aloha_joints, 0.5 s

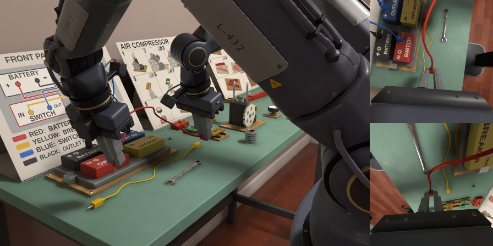R joints -4 50 28 93 -60 76 -24, 481 -111 71, 3 -34 -94, 99 -9 7, 11. L joints 19 34 23 95 -16 51 -77, 501 174 100, 4 -36 -93, -100 -8 -2, 11. Torso joints 525. Base. Camera 16 619 374, 56 -77 -30, -81 -58 0
[0.337, 0.599, 0.407, 1.656, -0.272, 0.898, -1.339, 0.10, -0.067, 0.872, 0.488, 1.625, -1.043, 1.330, -0.416, 0.10, 0.525, 0.000, 0.000, 0.000]

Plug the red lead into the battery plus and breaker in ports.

[0.377, 0.719, 0.456, 1.444, -0.175, 0.950, -1.388, 0.00, 0.116, 0.823, 0.628, 1.563, -0.905, 1.110, -0.511, 0.00, 0.525, 0.000, 0.000, 0.000]
